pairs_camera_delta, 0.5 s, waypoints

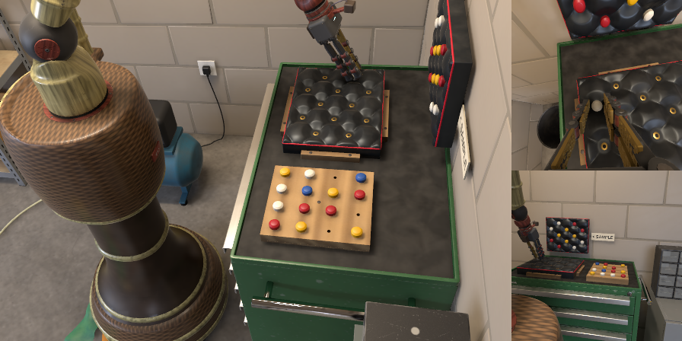R 260 -273 1363, 56 66 50, -32 73 -61, 30. Camera 899, -11 -66 -74

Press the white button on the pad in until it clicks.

position x=+14 y=-11 z=-11 rotation rx=+0.0 ry=-0.1 rz=+0.0 grip=-16
